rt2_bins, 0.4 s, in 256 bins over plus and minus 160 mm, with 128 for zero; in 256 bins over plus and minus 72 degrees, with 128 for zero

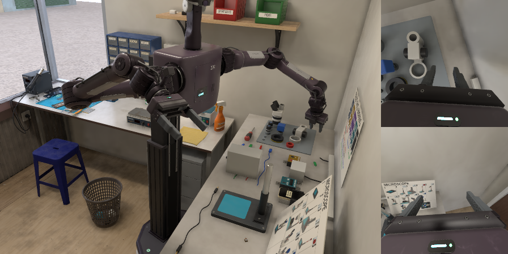R 398 -442 527, 90 -6 -42, 2 -98 19, 110. L 463 655 128, 5 41 -91, 99 -12 0, 44. Base. Camera 835 -1000 904, -55 70 -46, 78 63 3

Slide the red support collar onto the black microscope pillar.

0 129 129 128 128 128 128 0 121 119 122 131 128 128 154 128 128 128
